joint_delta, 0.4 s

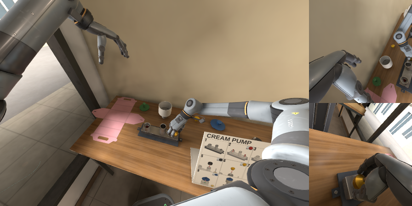R joints 53 76 -88 90 -46 54 72, 444 -238 895, 0 -1 -100, -25 97 -1, 43, tips 16 17 123, 26 75 124, 6 78 125, -13 42 58. L joints 87 45 -41 81 95 -86 -6, 633 46 1335, 0 -1 -100, -48 88 0, 96, tips 17 13 122, 29 -106 123, 6 -107 125, -18 -107 121. Torso joints 745. Base. Camera 131 -19 1504, 71 -17 -69, -23 -97 0

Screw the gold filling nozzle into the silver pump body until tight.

R570407467406433685313499t501500500i500501500m500499500r500499507 L500500500500500500500500 B500500500
